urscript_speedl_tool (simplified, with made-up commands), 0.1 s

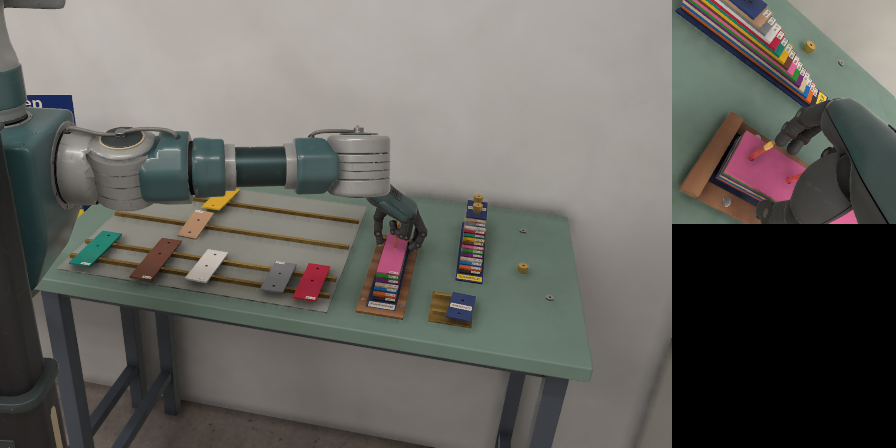R 160 732 1283, 1 100 2, 98 -1 -20, 53, tips 15 13 125, 23 81 126, 7 81 126, -10 40 64, -22 39 58. Base. Camera 768, 2 48 88, 100 -4 0

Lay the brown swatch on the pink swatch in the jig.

speedl(in_tool([0.000, 0.000, 0.000, 0.00, 0.00, 0.00]), a=5)
rq_move(110)
set_thumb([0.000, 0.000, 0.000])
set_index([0.000, 0.000, 0.000])
set_middle([0.000, 0.000, 0.000])
set_ring([0.000, 0.000, 0.000])
set_little([0.000, 0.000, 0.000])
set_base([0.000, 0.000, 0.00])
